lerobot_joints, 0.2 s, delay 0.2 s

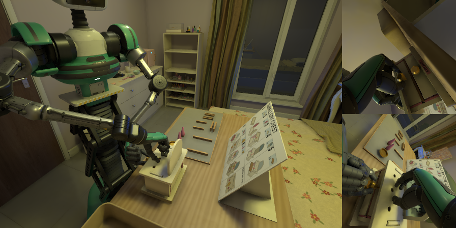R joints 76 40 -103 89 108 -26 -68, 495 -43 126, 33 9 -94, -5 100 8, 24, tips 14 27 124, 23 66 125, 6 66 125, -10 41 66, -21 39 59. L joints 44 15 -110 84 -57 -72 31, 430 -56 83, 96 27 -5, -27 96 0, 10, tips 15 -30 124, 15 -64 125, 7 -45 62, -10 -42 56, -22 -41 51. Torso joints 397. Base. Camera 840 -406 575, -55 69 -46, 78 62 -1
{"right_j1.pos": 76.4, "right_j2.pos": 40.3, "right_j3.pos": -103.4, "right_j4.pos": 89.5, "right_j5.pos": 108.2, "right_j6.pos": -26.5, "right_j7.pos": -67.5, "right_grip.pos": 25, "right_thumb_x.pos": 14.3, "right_thumb_y.pos": 27.3, "right_thumb_z.pos": 124.0, "right_index_x.pos": 23.3, "right_index_y.pos": 65.9, "right_index_z.pos": 125.4, "right_middle_x.pos": 6.2, "right_middle_y.pos": 66.1, "right_middle_z.pos": 125.2, "right_ring_x.pos": -9.6, "right_ring_y.pos": 40.5, "right_ring_z.pos": 65.8, "right_little_x.pos": -21.1, "right_little_y.pos": 38.6, "right_little_z.pos": 59.2, "left_j1.pos": 44.0, "left_j2.pos": 14.8, "left_j3.pos": -110.3, "left_j4.pos": 84.4, "left_j5.pos": -56.6, "left_j6.pos": -71.6, "left_j7.pos": 31.1, "left_grip.pos": 10, "left_thumb_x.pos": 15.0, "left_thumb_y.pos": -29.8, "left_thumb_z.pos": 124.4, "left_index_x.pos": 15.0, "left_index_y.pos": -64.5, "left_index_z.pos": 125.3, "left_middle_x.pos": 6.6, "left_middle_y.pos": -44.7, "left_middle_z.pos": 62.3, "left_ring_x.pos": -9.8, "left_ring_y.pos": -42.0, "left_ring_z.pos": 56.4, "left_little_x.pos": -21.6, "left_little_y.pos": -41.4, "left_little_z.pos": 51.2, "t1.pos": 396.9, "forward.pos": 0.0, "left.pos": 0.0, "turn_left.pos": 0.0}

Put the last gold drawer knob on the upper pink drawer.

{"right_j1.pos": 75.0, "right_j2.pos": 40.1, "right_j3.pos": -102.8, "right_j4.pos": 88.3, "right_j5.pos": 109.4, "right_j6.pos": -26.7, "right_j7.pos": -69.5, "right_grip.pos": 33, "right_thumb_x.pos": 18.6, "right_thumb_y.pos": 18.7, "right_thumb_z.pos": 125.5, "right_index_x.pos": 23.8, "right_index_y.pos": 66.1, "right_index_z.pos": 125.1, "right_middle_x.pos": 6.2, "right_middle_y.pos": 66.2, "right_middle_z.pos": 125.2, "right_ring_x.pos": -9.7, "right_ring_y.pos": 40.5, "right_ring_z.pos": 66.0, "right_little_x.pos": -20.8, "right_little_y.pos": 39.0, "right_little_z.pos": 59.0, "left_j1.pos": 44.0, "left_j2.pos": 14.7, "left_j3.pos": -110.3, "left_j4.pos": 83.7, "left_j5.pos": -56.6, "left_j6.pos": -71.2, "left_j7.pos": 31.2, "left_grip.pos": 0, "left_thumb_x.pos": 15.9, "left_thumb_y.pos": -41.2, "left_thumb_z.pos": 121.5, "left_index_x.pos": 17.2, "left_index_y.pos": -53.4, "left_index_z.pos": 122.3, "left_middle_x.pos": 6.6, "left_middle_y.pos": -44.7, "left_middle_z.pos": 62.3, "left_ring_x.pos": -9.9, "left_ring_y.pos": -42.3, "left_ring_z.pos": 56.3, "left_little_x.pos": -21.1, "left_little_y.pos": -41.0, "left_little_z.pos": 51.4, "t1.pos": 396.6, "forward.pos": 0.0, "left.pos": 0.0, "turn_left.pos": 0.0}
